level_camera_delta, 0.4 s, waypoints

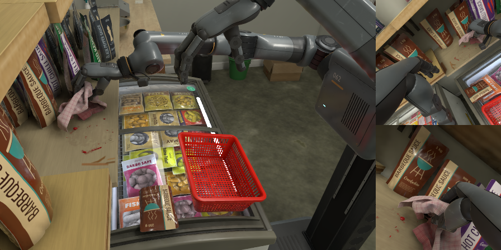R -299 423 678, -59 78 -20, -78 -62 -13, 1, tips 17 39 123, 24 57 125, 6 56 126, -13 48 121. L 47 238 490, 0 100 0, 98 0 19, 96, tips 17 13 122, 29 -106 123, 6 -107 125, -18 -107 121. Camera 1637, 0 61 79, 100 -1 0

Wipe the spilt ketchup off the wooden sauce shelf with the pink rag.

R497543494499499501499t506537479i498477489m500484491r500500500 L501500500
